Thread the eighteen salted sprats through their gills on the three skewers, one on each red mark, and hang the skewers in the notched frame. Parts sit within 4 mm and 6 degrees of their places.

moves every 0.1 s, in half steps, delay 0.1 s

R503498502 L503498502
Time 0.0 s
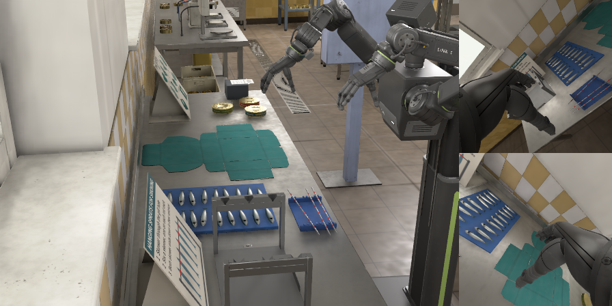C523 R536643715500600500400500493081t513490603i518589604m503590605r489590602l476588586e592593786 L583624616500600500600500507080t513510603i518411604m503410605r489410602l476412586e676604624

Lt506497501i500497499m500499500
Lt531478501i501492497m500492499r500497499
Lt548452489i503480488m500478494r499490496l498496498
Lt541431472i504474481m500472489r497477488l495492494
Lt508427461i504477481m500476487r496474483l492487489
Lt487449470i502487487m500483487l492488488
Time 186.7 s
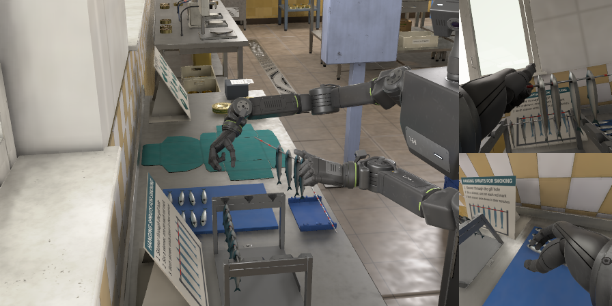C523 R491685653525574438403514478029t512519605i521561606m505560605r491534556l482532550e574651708 L537654567425553540566567533000t545416565i519461547m504463545r490465539l476463542e618639489

R447560565570512522500
R447562563569512524500
R448562561570512525500
R452564554564510523500
R461568546555508519500
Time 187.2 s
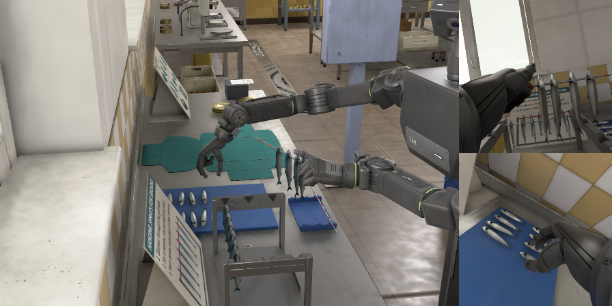C523 R479698667509597478401507491029t512519605i521561606m505560605r491534556l482532550e570649704 L537654567425553540566567533000t545416565i519461547m504463545r490465539l476463542e618639489

R472564534541506514500
R485554519525504510500
R495540507
R500522500
hold
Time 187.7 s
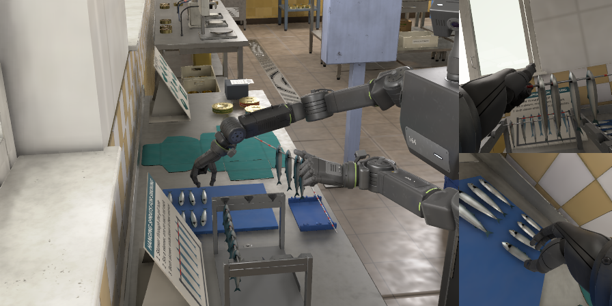C523 R474710674501600499400501495029t512519605i521561606m505560605r491534556l482532550e568652699 L537654567425553540566567533000t545416565i519461547m504463545r490465539l476463542e618639489

R502502497502500501500
hold
hold
R503498500
R502504501t500502500i499497500m500498500
R502516501
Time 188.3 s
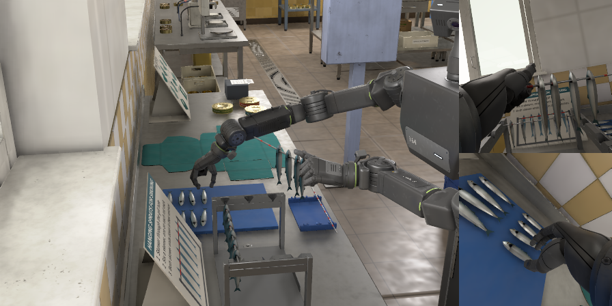C523 R474711673500600500400500495029t512519605i521561606m505560605r491534556l482532550e567653699 L537654567425553540566567533000t545416565i519461547m504463545r490465539l476463542e618639489

R499530502500498500500
R499540502
R499540502500498500500
R500532500
R502520501
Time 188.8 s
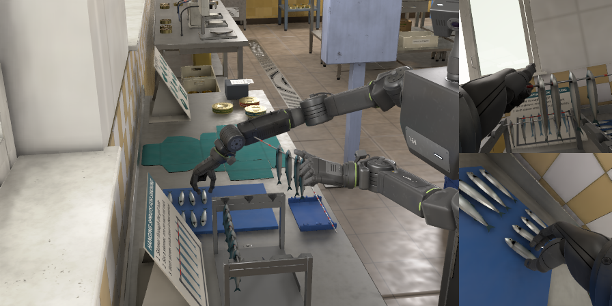C523 R473716674500600500400500494025t512521605i520558606m505558605r491534556l482532550e567655696 L537654567425553540566567533000t545416565i519461547m504463545r490465539l476463542e618639489

hold
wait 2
Ri500501499
hold
hold
Rt500506500i500496500m500495500 L500500500503500500500
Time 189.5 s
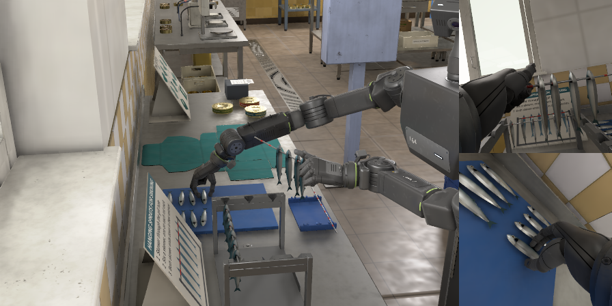C523 R473719674500600500400500494025t512521605i520558605m505558605r491534556l482532550e566656695 L537654567425553540566567533000t545416565i519461547m504463545r490465539l476463542e618639489

Ri500496501 L500502500504500501500
Rt500506500m500495500 L499506502508502503500
Rt500507499i500495500m500495500 L499508502508502503500
Rt500505500i500493500m500495500 L499508502509502504500
Rt500503499i500498499m500499499
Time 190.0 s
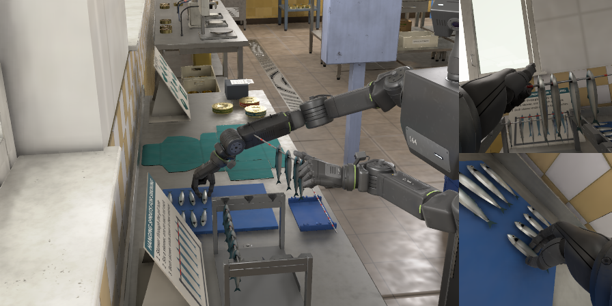C523 R473719674500600500400500494015t512525605i520554606m506552606r491534556l482532550e566656695 L537655567425551542566567535000t545416565i519461547m504463545r490465539l476463542e618640489

R503496500t501508497i500497498m500498498r500500499 L502502501505500503500
R503490500t501513496i499496498m499496498r500500497l501501498 L502500501
R504468498t502515495i499494498m499494497
R505444496496500499500l501500498
R514422488486498495500t501513496i499493498r500500498l500500498
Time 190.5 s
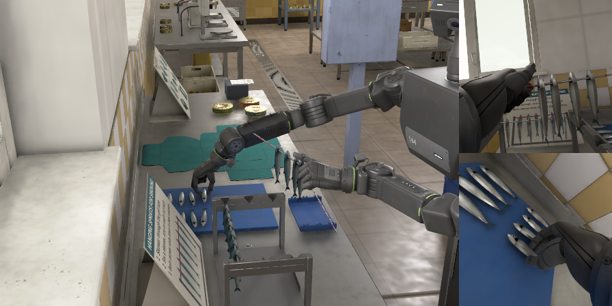C523 R473717674500600500400500494013t513527604i520553605m505552605r491534553l482533548e567656696 L536655567425549544565567537000t545416565i519461547m504463545r490465539l476463542e619642490

R524408480474498489500m500494498r500500498e507464532
R535406468457496482500r500500498l500500498e510468531
R544408458444496478500e508472530
R550412449434494476500r500500498l500501498
R552414446430492475500
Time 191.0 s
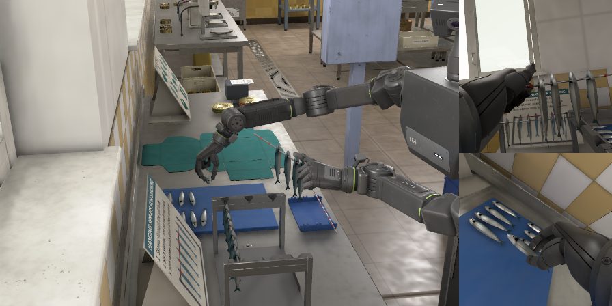C523 R478700668510597477401508492013t512527604i520553605m505552605r492534551l482533545e569650702 L536655567424549544565567537000t545416565i519461547m504463545r490465539l476463542e619642490

R553414445427490476500
R553416445427488476500r500501498l500501499
R554416443427486478500
R556418444426486480500
R556418444427486483500
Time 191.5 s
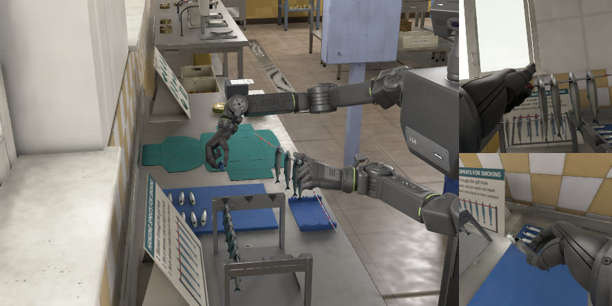C523 R489683656526573436404517479013t512527604i520553605m505552605r492535548l482535543e572649707 L536655567425549544565567537000t545416565i519461547m504463545r490465539l476463542e619642490

R554418443425486485500
R556420441426484487500
R557422440425484489500
R555424438428484491500e517542490
R553430437434486493500
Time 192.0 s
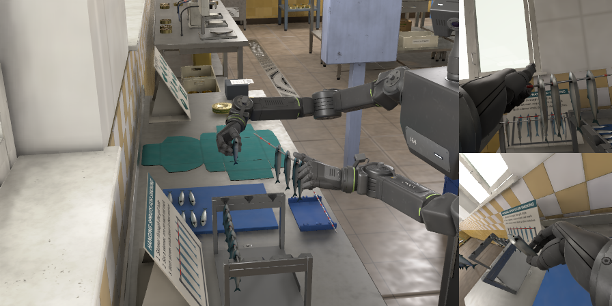C523 R500666643539532414408511462013t512527604i520553605m505552605r492535548l482535543e577655708 L536655567425549544565567537000t545416565i519461547m504463545r490465539l476463542e619642490

R551444438447488495500
R546460437461492497500
R537476448475496497500
R527488461
R517494475
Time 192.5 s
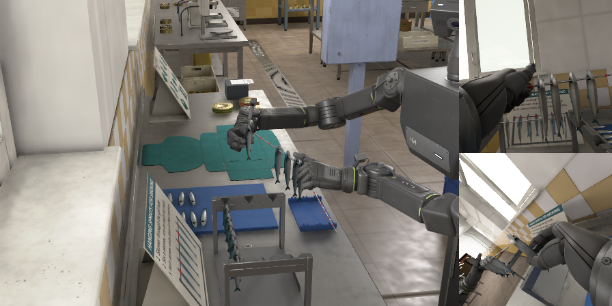C523 R509656631546504411411500454013t512527604i520553605m505552605r492535548l482535543e580663706 L536655567425549544565567537000t545416565i519461547m504463545r490465539l476463542e619642490

hold
hold
hold
hold
R507500497
R508502496
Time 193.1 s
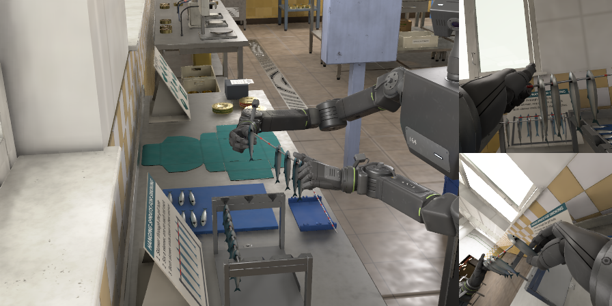C523 R510656629546503411411500454013t512527604i520553605m505552605r492535548l482535543e581663705 L536655567425549544565567537000t545416565i519461547m504463545r490465539l476463542e619642490

R509504494
R509504491
R507502493t502512496i499493498r500501499
R506500495
R507500493
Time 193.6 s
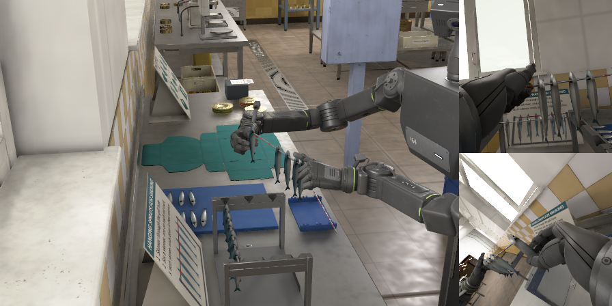C523 R511657628546503411411500454013t512527604i520553605m505552605r492535547l482535543e581664705 L536655567424549544565567537000t545416565i519461547m504463545r490465539l476463542e619642490

R510500485
R518500471
R528500453
R539500430e500510493
R549500412499500502500e498512489
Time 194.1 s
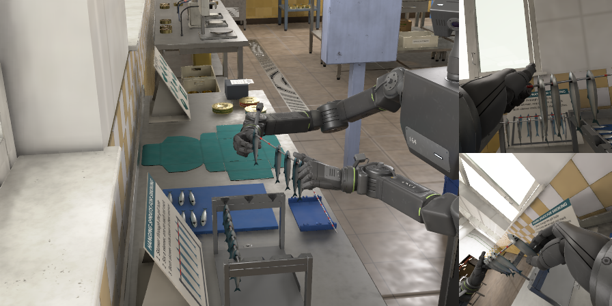C523 R514657623546503411411500454013t512527604i520553605m505552605r492536547l482535543e582665705 L536655567424549544565567537000t545416565i519461547m504463545r490465539l476463542e619642490

R549500409497500500500
R545502422
R532502444
R522504464
R513502482
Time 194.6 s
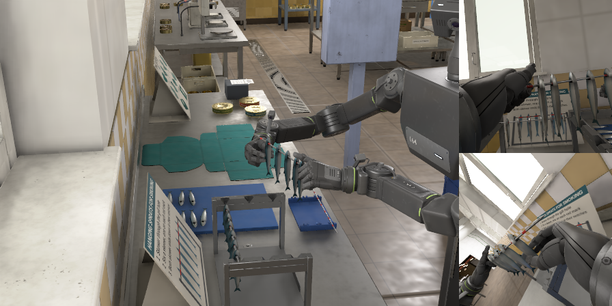C523 R522658608546502411411499454013t512527604i520553605m505552605r492536547l482535543e581667703 L536655567424549544565567537000t545416565i519461547m504463545r490465539l476463542e618642490

hold
hold
hold
Rt501509498i499494499m500495498
Rt500503499i500498499m500498499
Rt500499500i500501500m500501500
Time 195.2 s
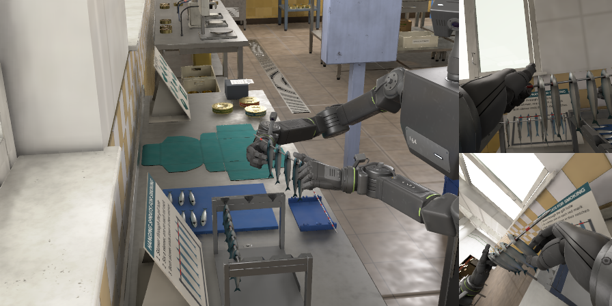C523 R522658606546502411411500454013t512527604i520553605m505552605r492536547l482535543e581668702 L536655567425549544565567537000t545416565i519461547m504463545r490465539l476463542e619642490

Rt500499500i500502500m500502500
Rt500499500i500502500m500502500
Rt500498500i500503500m500502500
Rt500494500i500505500m500505500r500500501l500500501
Rm500505500r500498503l500499503
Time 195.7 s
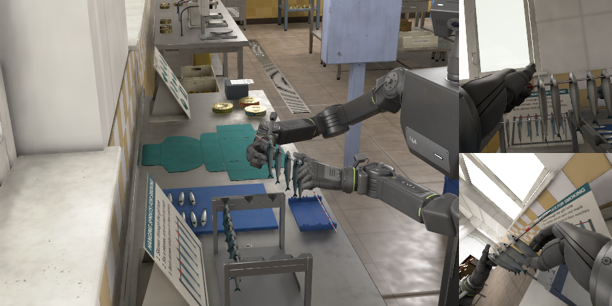C523 R522658606546502411411500454020t512524605i520557605m505555605r492536547l482535543e581668702 L536655567425549544565567537000t545416565i519461547m504463545r490465539l476463542e619642490

Rm500504500r500499505
Rr500499503l501499504
Rr500500502l500500502
Rr500500502
Rl500500501
R502498501r500500502
